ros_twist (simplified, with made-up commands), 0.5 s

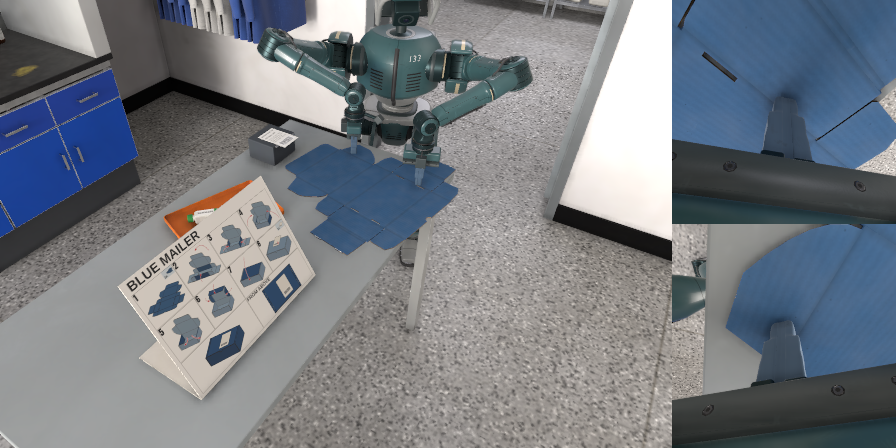R 313 -110 15, 1 0 -100, 99 14 0, 0. L 454 125 15, 0 0 -100, 0 100 0, 0. Base. Camera 1785 124 964, -74 -15 -66, -20 98 0

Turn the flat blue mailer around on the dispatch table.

right_twist: {linear: {x: 0.065, y: -0.018, z: 0.006}, angular: {x: 0.01, y: 0.00, z: 0.56}}
right_gripper: {position: 0.000}
left_twist: {linear: {x: -0.080, y: 0.040, z: -0.003}, angular: {x: 0.00, y: 0.00, z: 0.58}}
left_gripper: {position: 0.000}
cmd_vel: {linear: {x: 0.000, y: 0.000}, angular: {z: 0.000}}
